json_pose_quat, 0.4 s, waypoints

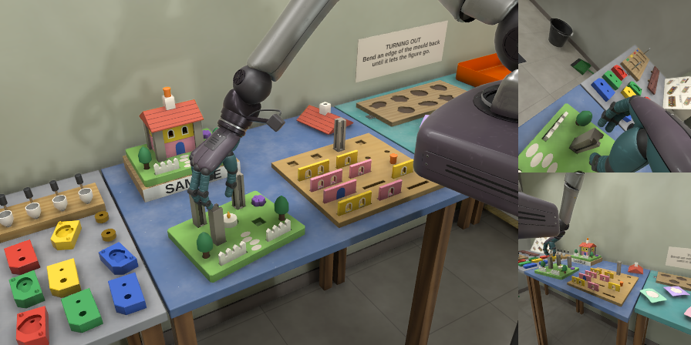R 495 279 116, 1 1 -100, 4 100 1, 39, tips 15 20 124, 24 74 125, 7 74 125, -10 40 66, -21 39 59. Base. Camera -181 748 671, 64 -56 -52, -67 -74 -4
{"arm": {"position": [0.495, 0.279, 0.116], "rotation": [0.007, 0.020, 1.000, 0.005], "gripper": 0.039, "thumb": [0.015, 0.020, 0.124], "index": [0.024, 0.074, 0.125], "middle": [0.007, 0.074, 0.125], "ring": [-0.010, 0.040, 0.066], "little": [-0.021, 0.039, 0.059]}, "base": [0.000, 0.000, 0.000]}

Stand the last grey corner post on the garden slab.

{"arm": {"position": [0.520, 0.135, 0.137], "rotation": [0.006, 0.278, 0.961, 0.001], "gripper": 0.040, "thumb": [0.015, 0.020, 0.125], "index": [0.024, 0.075, 0.125], "little": [-0.021, 0.039, 0.060]}}
